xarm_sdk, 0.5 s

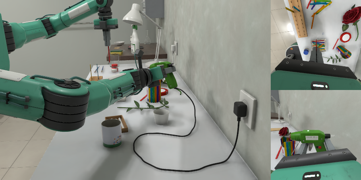R 735 241 181, 68 73 -3, 69 -63 37, 55. L 466 542 261, 1 2 -100, 96 -26 0, 1. Base. Camera 636 -801 438, -3 95 -30, 100 2 -4
right.set_servo_cartesian([734.8, 241.0, 181.4, 94.5, -68.4, 132.8])
right.set_gripper_position(427)
left.set_servo_cartesian([466.1, 541.8, 260.6, 179.8, -1.0, 74.8])
left.set_gripper_position(8)
base.move(0.0, 0.0, 0.0)

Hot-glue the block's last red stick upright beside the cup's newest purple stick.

right.set_servo_cartesian([734.6, 241.1, 181.7, 94.1, -68.4, 133.2])
right.set_gripper_position(426)
left.set_servo_cartesian([540.5, 435.6, 265.6, 179.9, -0.6, 67.3])
left.set_gripper_position(3)
base.move(0.0, -0.1, 0.0)
